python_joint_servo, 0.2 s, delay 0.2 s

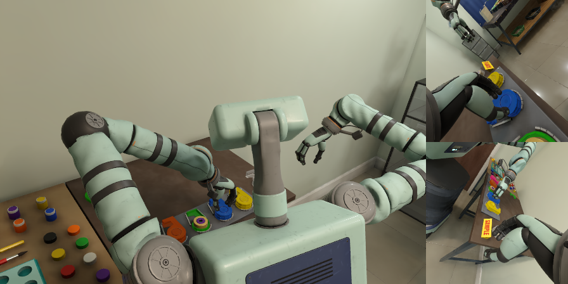R joints 141 123 -105 114 163 -95 -27, 420 -364 122, 0 0 -100, 26 97 0, 30, tips 12 18 105, 18 61 105, 3 60 106. L joints 144 50 -107 126 98 -29 39, 408 -54 42, 0 0 -100, -20 98 0, 28, tips 12 -18 104, 17 -59 105, 3 -59 105. Torso joints 77. Base. Camera -262 341 689, 78 -40 -49, -43 -90 6
right.servo_j([2.461, 2.142, -1.840, 1.998, 2.846, -1.654, -0.471])
right.gripper.move(0.030)
right.move_thumb(0.012, 0.018, 0.105)
right.move_index(0.018, 0.061, 0.105)
right.move_middle(0.003, 0.060, 0.106)
left.servo_j([2.508, 0.864, -1.870, 2.202, 1.707, -0.506, 0.689])
left.gripper.move(0.028)
left.move_thumb(0.012, -0.018, 0.104)
left.move_index(0.017, -0.059, 0.105)
left.move_middle(0.003, -0.059, 0.105)
torso.move(0.077)
base.move(0.000, 0.000, 0.000)

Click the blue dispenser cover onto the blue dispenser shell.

right.servo_j([2.465, 2.143, -1.831, 1.994, 2.853, -1.664, -0.463])
right.move_thumb(0.012, 0.017, 0.105)
right.move_middle(0.004, 0.061, 0.106)
left.servo_j([2.500, 0.865, -1.873, 2.207, 1.689, -0.504, 0.694])
left.gripper.move(0.010)
left.move_thumb(0.013, -0.023, 0.104)
left.move_index(0.018, -0.058, 0.104)
left.move_middle(0.003, -0.060, 0.105)
torso.move(0.076)
